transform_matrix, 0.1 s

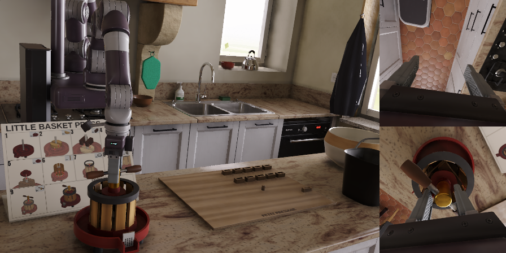R -24 -622 193, 0 0 -100, 47 88 0, 46. L 189 414 360, 0 0 -100, 0 100 0, 94. Base. Camera -374 -1592 623, 49 83 -26, 87 -49 10
right matrix: -0.880 0.474 -0.001 -0.024 0.474 0.880 0.000 -0.622 0.001 -0.001 -1.000 0.193; gripper: 0.046
left matrix: -1.000 0.000 0.000 0.189 0.000 1.000 0.000 0.414 0.000 0.000 -1.000 0.360; gripper: 0.094
base: 0.000 0.000 0.000

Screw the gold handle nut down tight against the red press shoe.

right matrix: -0.878 0.479 0.000 -0.024 0.479 0.878 0.000 -0.622 0.000 0.000 -1.000 0.195
left matrix: -1.000 0.000 0.001 0.189 0.000 1.000 0.000 0.414 -0.001 0.000 -1.000 0.360
